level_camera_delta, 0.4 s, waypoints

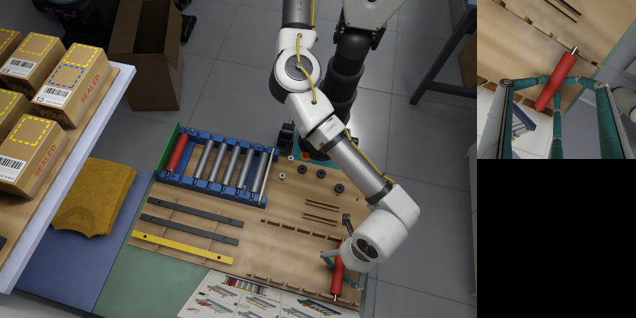R 263 958 200, 0 100 0, 96 0 -27, 30, tips 0 -25 199, 16 12 198, -17 12 198. Base. Camera 1765, -1 87 49, 100 2 0

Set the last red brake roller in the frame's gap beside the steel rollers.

R486458510500501501486t500508498i494494498m506495498 B500500500
